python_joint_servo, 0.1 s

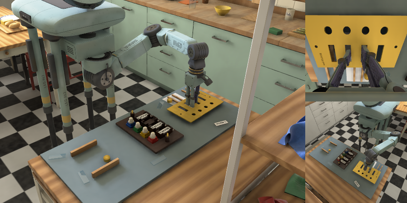R joints -94 108 78 109 69 95 -20, 589 264 45, 0 0 -100, 4 -100 0, 28. Torso joints 568. Base. Camera 1330 -679 770, -62 58 -53, 67 74 1
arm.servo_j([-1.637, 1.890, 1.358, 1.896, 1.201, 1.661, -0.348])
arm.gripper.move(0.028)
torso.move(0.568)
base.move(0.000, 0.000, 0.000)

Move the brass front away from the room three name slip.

arm.servo_j([-1.640, 1.890, 1.353, 1.897, 1.201, 1.659, -0.347])
arm.gripper.move(0.000)
